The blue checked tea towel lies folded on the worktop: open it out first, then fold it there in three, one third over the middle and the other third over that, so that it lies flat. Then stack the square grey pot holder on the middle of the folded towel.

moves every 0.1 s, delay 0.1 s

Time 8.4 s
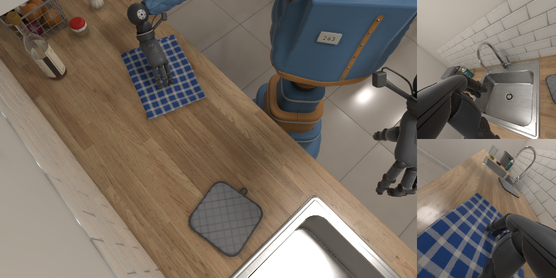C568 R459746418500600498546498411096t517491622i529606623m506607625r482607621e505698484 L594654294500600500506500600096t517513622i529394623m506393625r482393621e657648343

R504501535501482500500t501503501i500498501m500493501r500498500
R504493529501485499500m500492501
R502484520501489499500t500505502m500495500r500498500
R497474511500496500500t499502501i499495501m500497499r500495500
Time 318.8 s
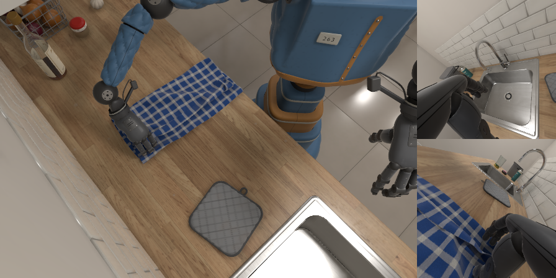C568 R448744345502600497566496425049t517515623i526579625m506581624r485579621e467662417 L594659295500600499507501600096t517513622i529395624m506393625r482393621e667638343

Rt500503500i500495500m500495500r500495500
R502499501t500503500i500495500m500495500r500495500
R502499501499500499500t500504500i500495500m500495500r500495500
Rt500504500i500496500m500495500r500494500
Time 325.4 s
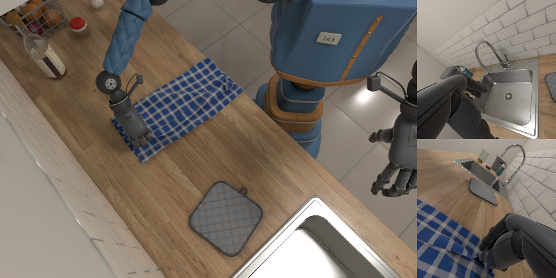C568 R449737344504600494547492412000t517539623i524557625m506555624r487556621e466658427 L594659295500600499507501600096t517513622i529395624m506393625r482393621e667638343

R502497502501518500500t500493500i501506499m500506500r499507500
R502497502500518500500t500497500i500502500m500502500r500502500
R502498502500518500500t500494500i501506500m500506500r499506500
R502498502501518500500t500497500i500503500m500503500r500503500
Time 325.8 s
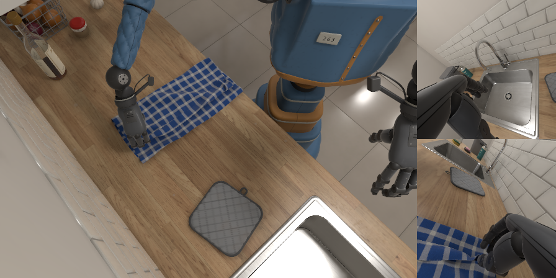C568 R449737345503600494522494403011t517533623i525561624m506561624r486561621e466656434 L594659295500600499507501600096t517513622i529395624m506393625r482393621e667638343

R502497501501519500500t500496500i500504500m500504500r500504500
R502498501501519500500
R502498501501518500500
R502498502501518500500t500498500i500501500m500501500r500501500
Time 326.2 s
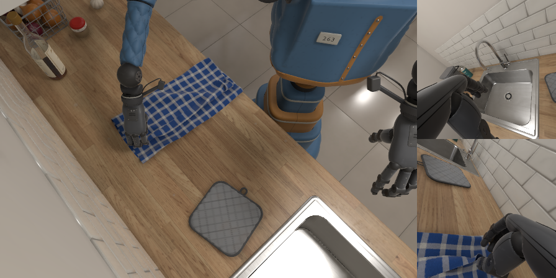C568 R449737345501600495494495400020t517529623i525565624m506565624r486565621e466654437 L594659295500600499507501600096t517513622i529395624m506393625r482393621e667638343

R502498502501519500500t500499500
R501498501500519500500t500499500i500501500m500501500r500501500
R501498501500518500500
R501498501501518500500t500499500i500501500m500501500r500501500
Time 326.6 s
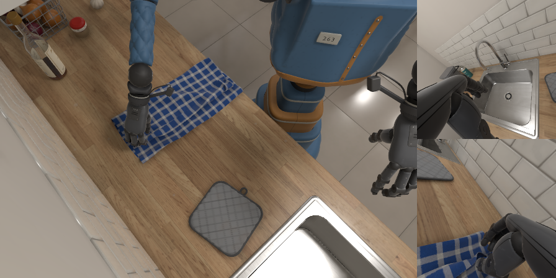C568 R449736345500600496467496406022t516527623i525566624m506566624r486566621e466653439 L594659295500600499507501600096t517513622i529395624m506393625r482393621e667638343

R501498501501519500500
R501497501501519500500t500499500i500501500m500501500r500501500
R502497501501519500500
R502498501500518500500t500499500m500501500
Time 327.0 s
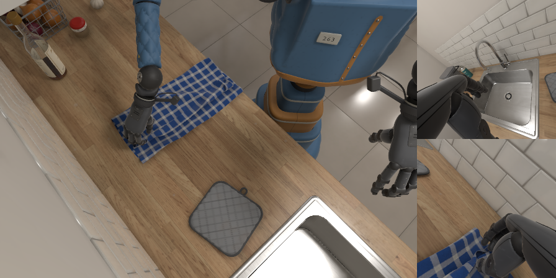C568 R449736345499600498443498418024t516527623i525567624m506567624r486567621e466654437 L594659295500600499507501600096t517513622i529395624m506393625r482393621e667638343

R501498501500514500500
R501498501501511500500
hold
R501498501500502500500
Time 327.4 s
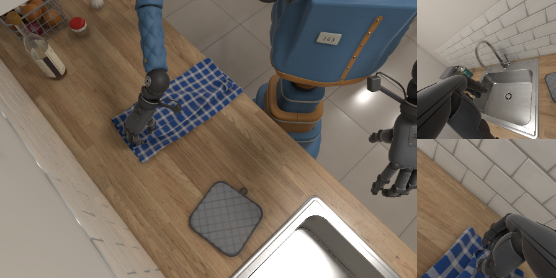C568 R449736345499600499426498433025t516526623i525568624m506568624r486568621e466655435 L594659295500600499507501600096t517513622i529395624m506393625r482393621e667638343

R501498502
hold
hold
hold
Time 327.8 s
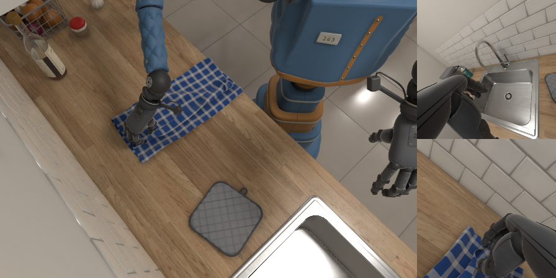C568 R449736345499600499425498434025t516526623i525568624m506568624r486568621e466655434 L594659295500600499507501600096t517513622i529395624m506393625r482393621e667638343

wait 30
R500498502499494500500
R498499502499488500500t501501500
R497499504499485500500t501500500
R498499503499483500500
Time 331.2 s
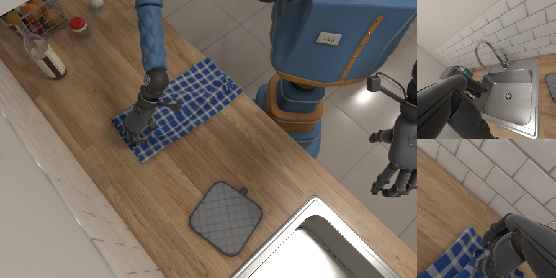C568 R449736346499600498431498428025t516526623i525568624m506568624r486568621e466654436 L594659295500600499507501600096t517513622i529395624m506393625r482393621e667638343

R498498503498482500500m500499500
R497498503498482500500
R497499504498482500500
R497499504499483501500r500499500
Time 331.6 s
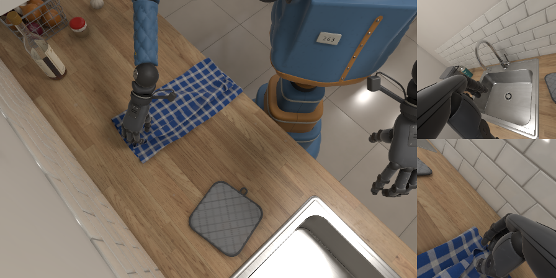C568 R447736347500600496452497412025t517526623i525568624m506567624r486568621e466653439 L594659295500600499507501600096t517513622i529395624m506393625r482393621e667638343

R497498503499484501500t500504500i500498500m500499500e499502501
R497498503499484500500t500501500i500499500
R497498503498484500500t500503500i500498500
R498500504499484500500t500499500i500500501
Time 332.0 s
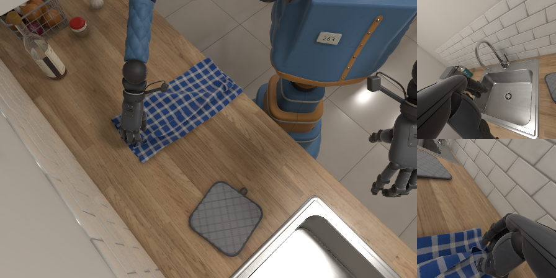C568 R445736348501600494475495403022t517528623i525566624m506567624r486567621e466653440 L594659295500600499507501600096t517513622i529395624m506393625r482393621e667638343

R498499503499484500500i500501500
R498498503498483500500
R498498503498482501500i500500499
R498498503498482501500i500499500
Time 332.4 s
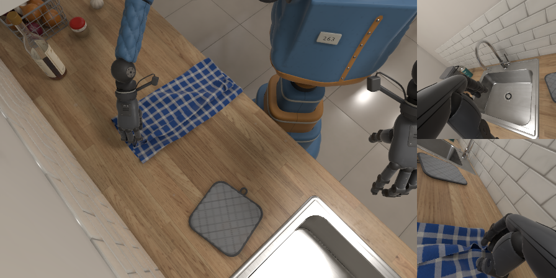C568 R444737349503600493499493400023t517527623i525567625m506566624r486567621e466654439 L594659295500600499507501600096t517513622i529395624m506393625r482393621e667638343

R498499503499482500500t500501500r500499500
R498499503499482500500t500506499i500498500m500499500
R498499502498482500500t500501500i500499500m500499500
R497498503498482500500t500499500
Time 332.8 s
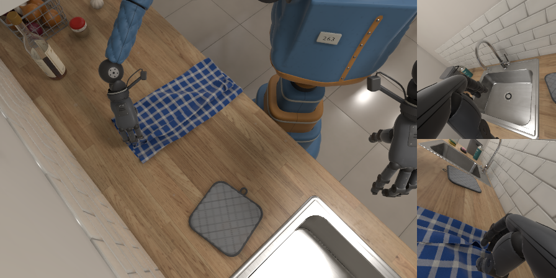C568 R442737350504600492526491404020t517529623i525566625m506566624r486566621e466657434 L594659295500600499507501600096t517513622i529395624m506393625r482393621e667638343

R497498503499482501500
R498500503499482501500
R498501503499483500500t500501500i500499500r500499500
R498502503499483500500t500505499i500497499m500499500
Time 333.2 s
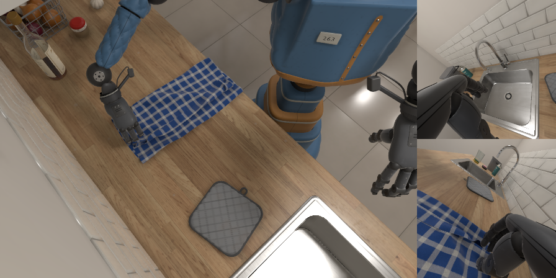C568 R441737350507599491551488414021t517528623i525565625m506565624r486566621e466659426 L594659295500600499507501600096t517513622i529395624m506393625r482393621e667638343

R499501502499487501500t500501500i500499500m500499500
R500500502499494501500t500499500i500501500
Rt500498501
R501498502500500500500
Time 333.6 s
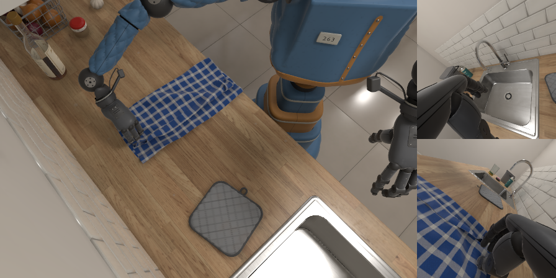C568 R440738351508599490565487425018t517530623i525564624m506565624r486565621e467662418 L594659295500600499507501600096t517513622i529395624m506393625r482393621e667638343

Rm500501500
hold
hold
R502507501500501501500
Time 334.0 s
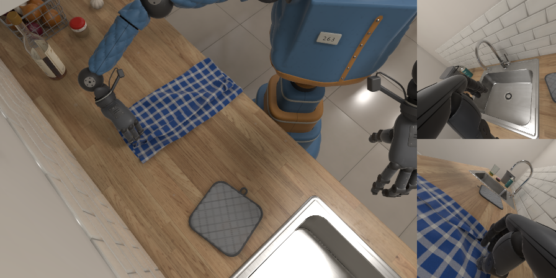C568 R439738351508599490565487425020t517529624i525565624m506565624r486565621e467662418 L594659295500600499507501600096t517513622i529395624m506393625r482393621e667638343

R501516502500502503500
R501517502
R502511501499501502500t500497500i500503500m500502500r500503500
R503505500500500501500
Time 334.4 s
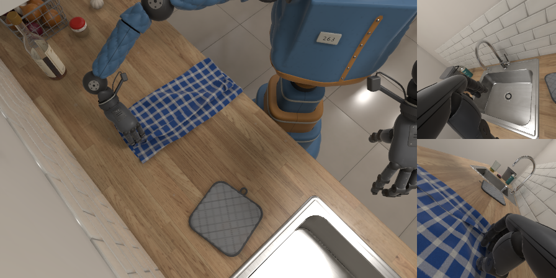C568 R439745351505599490564489424020t517529624i525565624m506566624r486565621e467664417 L594659295500600499507501600096t517513622i529395624m506393625r482393621e667638343

R503502500t500496500m500502500
R503501498502499500500t500494500i500503500m500503500r500503500e502506495
R504501498t500494500m500503500e502505498
R504501499t500491500i500504500m500505500r500504500e501505498
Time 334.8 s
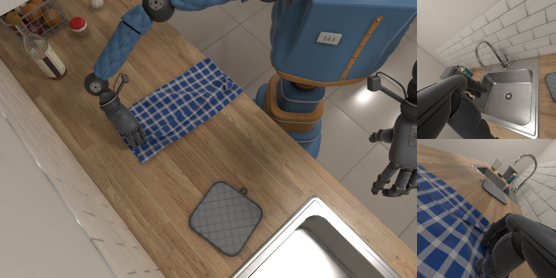C568 R440745350504600491565491424027t517525623i526569624m506569624r485569621e468665417 L594659295500600499507501600096t517513622i529395624m506393625r482393621e667638343

R503501499501500500500
R503501499t499491500i500505500m500505500r500505500
R504501499501499500500t499491500
R504501499t499489500i500505500m500505500r500505500
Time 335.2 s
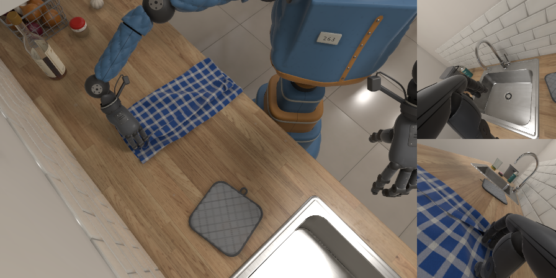C568 R441745349504600493565492424038t517519623i526574624m506574624r485574621e468666417 L594659295500600499507501600096t517513622i529395624m506393625r482393621e667638343

R503501499t500490501
R503501500t500488501i500505500m500506500r500505500
R503501500501500500500i500503500r500503500e501506497
R502502500t500488500i500505500m500505500r500505500e502507497
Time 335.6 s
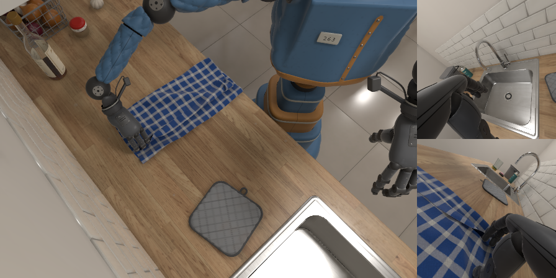C568 R442745348504600494565492425051t517512623i526579624m506580624r485579621e468666416 L594659295500600499507501600096t517513622i529395624m506393625r482393621e667638343

R502502500
R503502500500499500500t500490499i500505500m500504500r500505500
R503502500t500492499i500504500m500504500r500504500
R503502500t500492499i500505500m500505500r500505500
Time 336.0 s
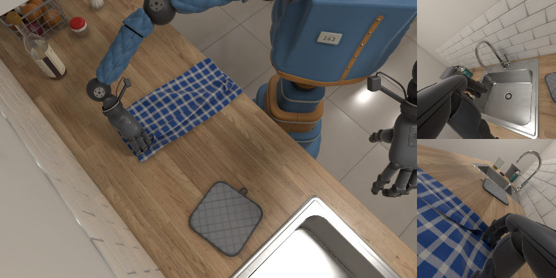C568 R443745347504600495566494425064t517503623i527584624m506584624r484584621e468667416 L594659295500600499507501600096t517513622i529395624m506393625r482393621e667638343

R503501500500500500500t500493500i500504500m500504500r500505500
R503501500t500493500i500504500m500505500r500505500
R502501500t500494500i500504500r500504500
R503501500t500494500i500505500m500505500r500504500
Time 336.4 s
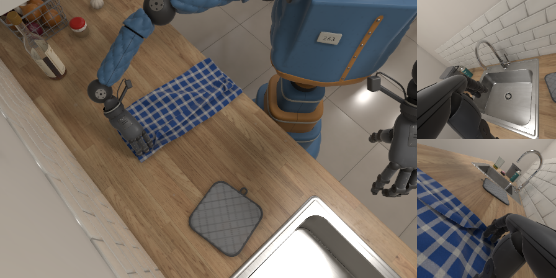C568 R443745346504600495566494425075t516497623i527589624m506590624r484590621e468667416 L594659295500600499507501600096t517513622i529395624m506393625r482393621e667638343

R503501500500500500500m500505500
R503501500t501495499i500505500m500507500r500504500
R503499500t501495499i501505500m500509500r500504500
R503491500t501494499i501507500m500511500r500504500
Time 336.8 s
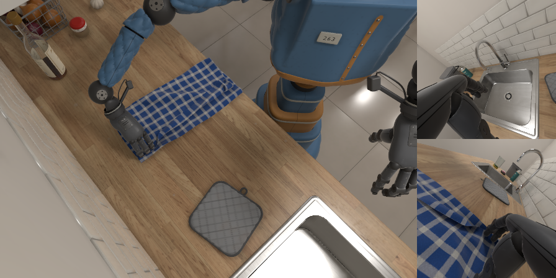C568 R444745345503600496566495425081t517495623i528593625m506592624r483595621e468667415 L594659295500600499507501600096t517513622i529395624m506393625r482393621e667638343

R503482499500501500500t500499500i500502500m500506501r500499500
R504480499500506500500t500508502i500496501m500496501r501494500
R505483498500511500500t500521503i499488501m500489500r501492500
R505487497501514500500t500504501i500499500m500499500r500498500
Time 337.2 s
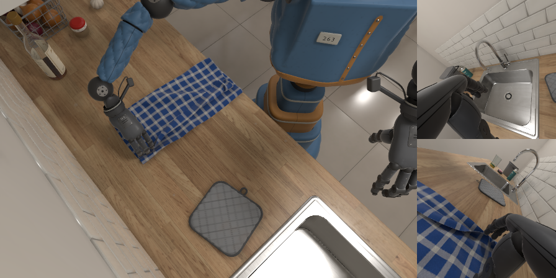C568 R445740345503600496561495421083t517496624i528595625m506597625r483593621e467663419 L594659295500600499507501600096t517513622i529395624m506393625r482393621e667638343

R505490496501516501500t500503499i500497499m500498500r500496500
R506491496501517501500t500504498m500495500r500495500
R506490496501517500500t500507499i500496500m500492500
R505491496501514500500t500503500i500495500m500490500r500495500
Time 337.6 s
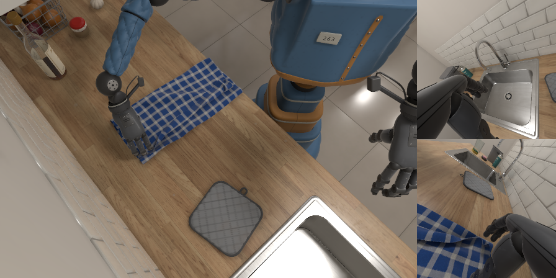C568 R447736343501600498540497409067t517506624i527589625m506591625r484587621e466659426 L594659295500600499507501600096t517513622i529395624m506393625r482393621e667638343

R504493497500510501500t500504500m500495500
R503496499500506501500i500496500m500496500
Rt500505500i500497500m500498499
Rt500514499i499492500m500494499
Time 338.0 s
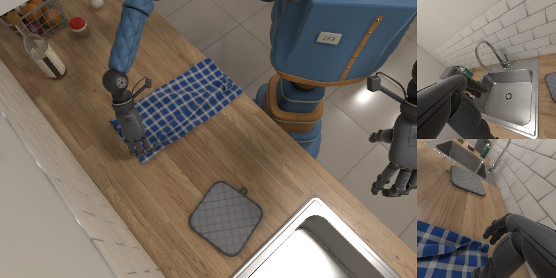C568 R448734341500600498528498404057t517511624i527584625m506583625r484583621e466657429 L594659295500600499507501600096t517513622i529395624m506393625r482393621e667638343

R501498502t500502500i500498500m500499500
Rt500496500i500501500m500501500
hold
hold
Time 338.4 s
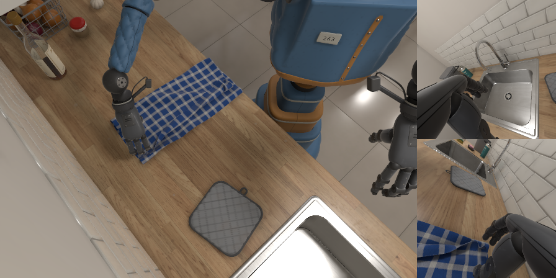C568 R448734341500600498528498404052t517513624i527582625m506582624r484583621e466657430 L594659295500600499507501600096t517513622i529395624m506393625r482393621e667638343

hold
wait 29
R502499500500506500500t500502500i500499500r500498500
R502500499500513500500t500508500i500496500m500498500r500496500
R502501499500517500500t500502500i500499500m500500501
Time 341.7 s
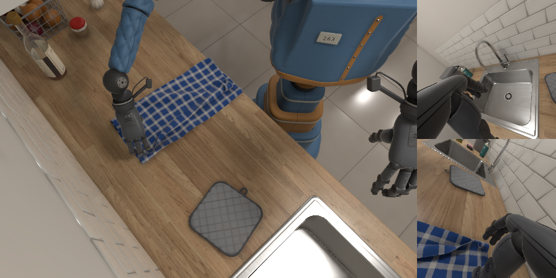C568 R448734341500600498525498403054t517511624i527582625m506582624r484583621e466656430 L594659295500600499507501600096t517513622i529395624m506393625r482393621e667638343

R503501498500518500500t500511499i500494500m500496500r500496500
R504500498500518500500t500501500i500498500m500498500r500498500
R503500498500519500500t500503500i500497500r500497500
R503500498500519500500t501512498i499492499m500495499
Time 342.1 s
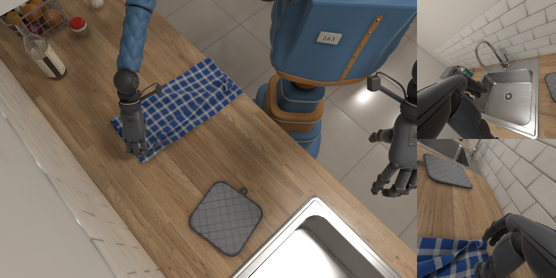C568 R449735340500600499499499400042t517520623i526577625m506579625r485578621e466655432 L594659295500600499507501600096t517513622i529395624m506393625r482393621e667638343

R503501498499519500500t500501500i500496500m500495500r500496500
R503501498500519500500m500495500
R503501498500519500500t499500500i500499500m500500501r500496500
R503501498500519500500t500499500i500499500m500499500r500498500
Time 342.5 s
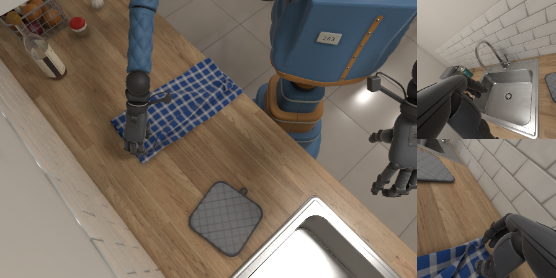C568 R449736339500600499471499404035t517522623i526573625m506574624r485574621e466655432 L594659295500600499507501600096t517513622i529395624m506393625r482393621e667638343

R502500498499520500500t500503500i500497500m500499500r500497500
R502500498499520501500t501513498i499492499m500495499
R503501498500519501500t500503500i500496500m500495500r500496500
R503501498500519500500i500499500m500495500
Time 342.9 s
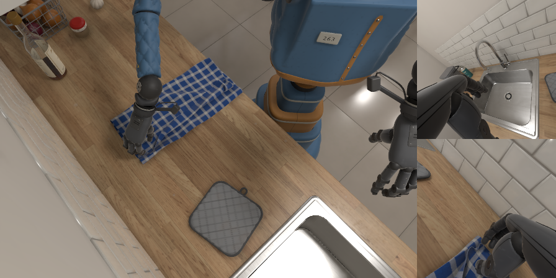C568 R450737338499600498444498417027t517527623i526569625m506573624r485571621e466656430 L594659295500600499507501600096t517513622i529395624m506393625r482393621e667638343

R502502499500518500500t500501500i500498500m500499500
R502509499500512500500t501509498i500494498m500499499
R502516499500505500500t500499500i500499500m500499500
R502516500500502500500t499495502i500503501
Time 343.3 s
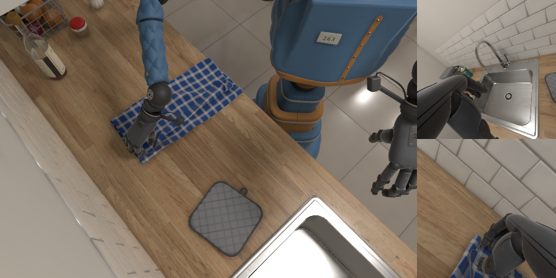C568 R451740336499600499426498433019t517531622i525564624m506569624r486568621e466659426 L594659295500600499507501600096t517513622i529395624m506393625r482393621e667638343

R502512502t499496502i500501501r500497500
R502505502t500502500r500495500
R503502503t502517495i499491498m500495499r501494500
R503501503t503530488i499483494m500491497r500495500
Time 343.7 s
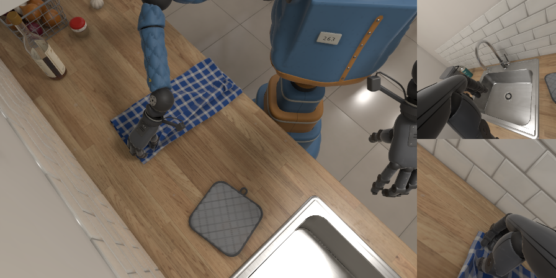C568 R451745336499600498425498434021t517528624i525565624m506568624r486565621e466661424 L594659295500600499507501600096t517513622i529395624m506393625r482393621e667638343

R503501504t505535482i498479491m500488496
R503500504t503524487i499485493m500491497r500497500
R504499504t504519490i499485494m500494498r500497500
Rt500485508i500503503m500502504r500496500
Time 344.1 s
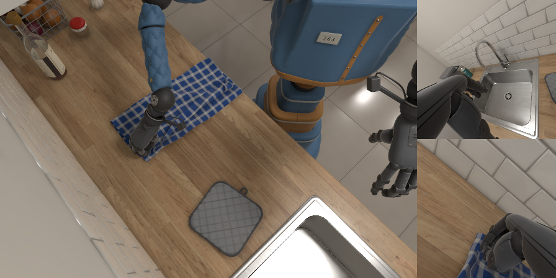C568 R452746337499600499425498434000t517550616i524556622m506557621r486560621e466661424 L594659295500600499507501600096t517513622i529395624m506393625r482393621e667638343

Rt500488507m500501503r500495500
Rt500492505i500500501m500499502r500495500
Rt500501502i500498501m500496501r500495500
Ri500497501r500495500
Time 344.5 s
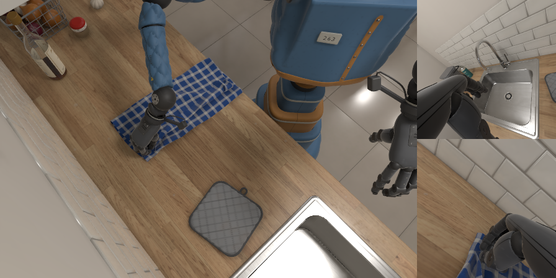C568 R452745338498600498425498434000t516540623i524556624m506557624r487555621e466661425 L594659295500600499507501600096t517513622i529395624m506393625r482393621e667638343

Rt500504501i500497501m500495500r500495500
Rt500505500i500495500m500494500r500496500
Ri499494499m500494499
Rt501512496i499493497m500496498
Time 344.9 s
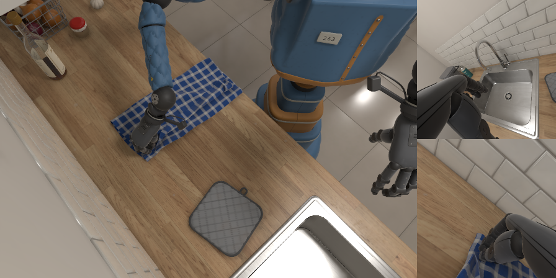C568 R452745337498600498425498434000t516542625i524554625m506552625r487549621e466661425 L594659295500600499507501600096t517513622i529395624m506393625r482393621e667638343

Rt504528488i499485493m500493495
Rt507541478i498477488m500489493
Rt508543475i498474487m500487493
Rt508541476
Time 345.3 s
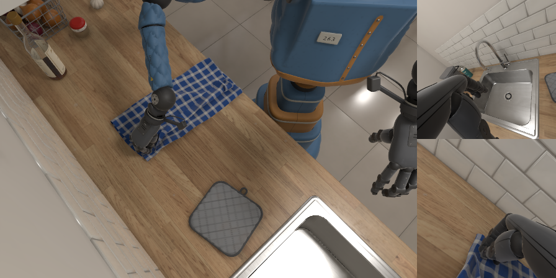C568 R452745337498600498425498434000t515547624i524552625m506551625r487548621e466661425 L594659295500600499507501600096t517513622i529395624m506393625r482393621e667638343

hold
hold
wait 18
R502494502
R502487502
